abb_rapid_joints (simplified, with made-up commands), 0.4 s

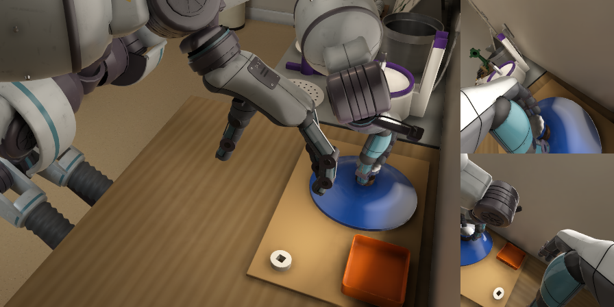R joints 28 133 35 118 107 -60 53, 658 -239 267, 0 0 -100, 100 0 0, 119, tips 21 -14 152, 30 130 154, 6 130 155. L joints 158 15 -114 89 97 -106 142, 788 31 84, 0 0 -100, -22 -98 0, 54, tips 21 -21 153, 30 -95 154, 5 -96 155. Torso joints 228. Base. Camera 786 -699 676, -29 71 -64, 93 38 -1
T_ROB_R: MoveAbsJ [27.8,133.1,35.0,118.0,106.8,-59.7,53.0], v10, fine, tool0;
T_ROB_R: g_MoveTo 119.0;
T_ROB_R: Set_thumb [21.3,-13.6,151.9];
T_ROB_R: Set_index [29.9,129.6,153.6];
T_ROB_R: Set_middle [5.8,130.3,154.5];
T_ROB_L: MoveAbsJ [158.2,14.8,-114.2,89.2,97.1,-105.9,141.5], v10, fine, tool0;
T_ROB_L: g_MoveTo 53.7;
T_ROB_L: Set_thumb [21.1,-21.3,152.9];
T_ROB_L: Set_index [30.1,-95.2,154.4];
T_ROB_L: Set_middle [5.2,-95.8,154.7];
Set_torso [227.9];
Set_base [0.0,0.0,0.0];

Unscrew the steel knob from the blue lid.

T_ROB_R: MoveAbsJ [27.5,133.2,34.9,118.0,106.7,-59.5,53.1], v10, fine, tool0;
T_ROB_R: Set_thumb [21.2,-13.5,151.9];
T_ROB_L: MoveAbsJ [153.6,28.2,-104.5,105.1,74.6,-89.8,102.4], v200, fine, tool0;
T_ROB_L: g_MoveTo 55.9;
T_ROB_L: Set_thumb [21.1,-19.6,152.9];
T_ROB_L: Set_index [30.0,-96.8,154.3];
T_ROB_L: Set_middle [5.2,-96.2,154.7];
Set_torso [229.0];
